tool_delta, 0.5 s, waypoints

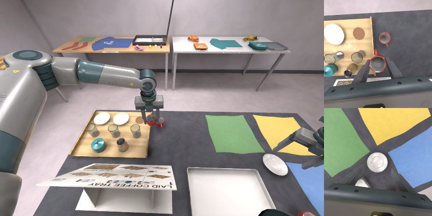R 592 565 220, 0 100 0, 75 0 -67, 100. L -61 522 405, 0 100 0, 100 0 7, 56. Base. Camera 678, -1 72 70, 100 1 0

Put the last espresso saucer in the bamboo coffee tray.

R500500500 L599356504500500424495 B500500500
